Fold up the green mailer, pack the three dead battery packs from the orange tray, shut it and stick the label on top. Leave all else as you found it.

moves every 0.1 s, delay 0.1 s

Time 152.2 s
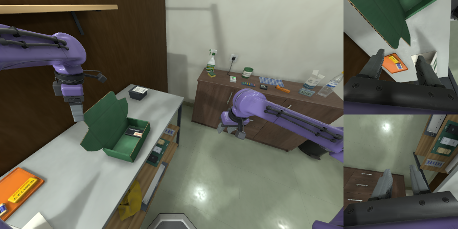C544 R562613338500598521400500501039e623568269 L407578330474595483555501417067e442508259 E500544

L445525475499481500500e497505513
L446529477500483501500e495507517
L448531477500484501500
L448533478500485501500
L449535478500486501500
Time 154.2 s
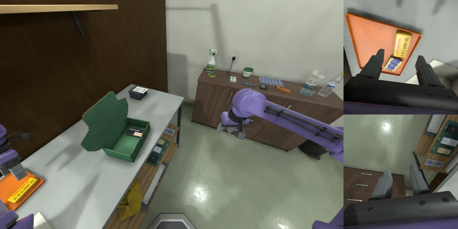C544 R562613338500598521400500501039e623568269 L332632295492595469597500475067e398533279 E500544

hold
hold
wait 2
L499500501
hold
hold
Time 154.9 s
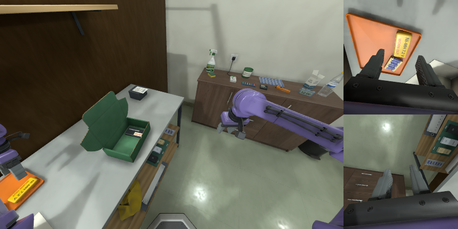C544 R562613338500598521400500501039e623568269 L332632295492595470597500475067e398533279 E500544

L500500500
hold
hold
L499508494500500500496
L497518488500500500490
L495530480e486510497
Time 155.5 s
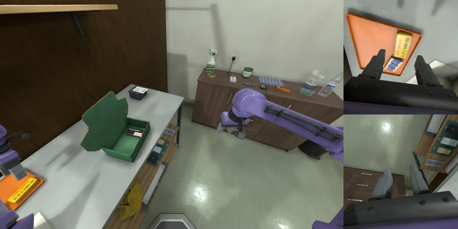C544 R562613338500598521400500501039e623567269 L332633294492595470597501475057e398533279 E500544

L494536478
L495537481
L497533488
L499527495
L500521499501500500497
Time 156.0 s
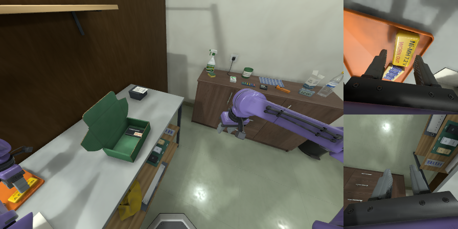C544 R562613338500598521400500501039e623568269 L330649287492595469597500475057e392539280 E500544

L500513500501500500497
L500506499500500500497
hold
L500500500500500500476
hold
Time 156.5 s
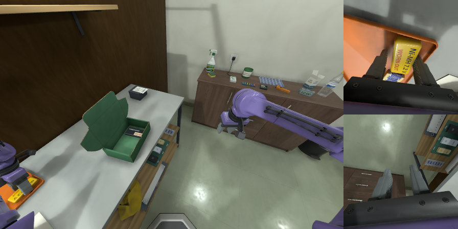C544 R562613338500598521400500501039e623568269 L329653286492595470597500475044e390543281 E500544

hold
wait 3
L500488500
L501475500
L506460501500501500500
L513451502500502500500
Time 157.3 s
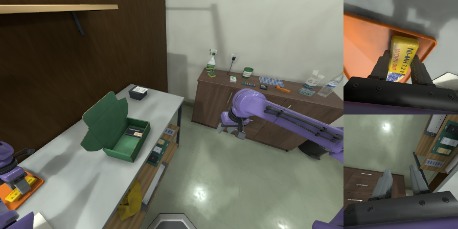C544 R562613338500598521400500501039e624567269 L330650286492595470597500475044e392541279 E500544

L524447504500504500500e530462489
L533446505499505500500e536460487
L538447506499506500500
L540447507499507500500
L541449508499508499500
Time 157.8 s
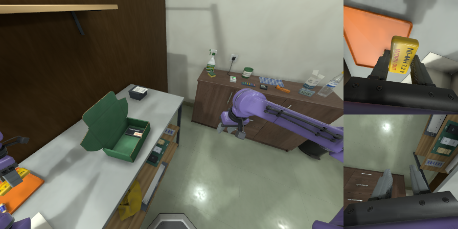C544 R562613338500598521400500501039e623567269 L340627288490595471595501469044e405524275 E500544

L542450510499508499500
L543451513500508499500e550479487
L543452515500508499500e555485492
L544453518499508499500e555491494
L545455520499509499500e549493490
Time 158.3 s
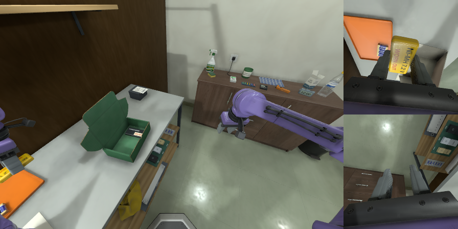C544 R562613338500598521400500501039e623568269 L359605293486595473591501458044e428512268 E500544

L546457522499510500500e542494485
L547459523500510500500
L548461525500510499500
L548463527500511499500e524498482
L549465529500512499500e520499484
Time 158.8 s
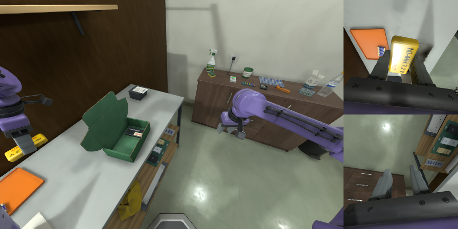C544 R562613338500598521400500501039e623568269 L379586303482595475583501445044e448510261 E500544

L550468530499512499500e518500488
L551473531499513499500
L553478533500515500500e511501495
L554484535500517500500e503499495
L555490536500518499500e497499498
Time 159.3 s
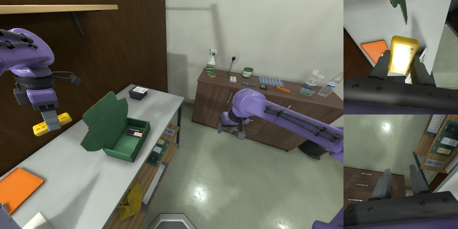C544 R562613338500598521400500501039e623568269 L402572316477595478571501429044e456510256 E500544

L554500536500519499500e492499503
L552511536500521499500e488499507
L547523534500523499500e488500511
L542532531500523499500e488502514
L535542527500523499500e489503517
